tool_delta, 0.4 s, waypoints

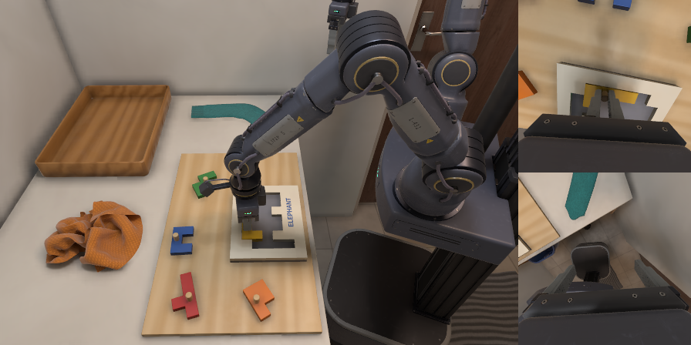R 231 440 1016, 0 100 0, 37 0 93, 110. L -29 687 525, 0 100 0, -13 0 99, 12. Base. Camera 735, 0 70 72, 100 0 0

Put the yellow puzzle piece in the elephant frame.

R499500500500500500500 L500500500499500499516 B500500500
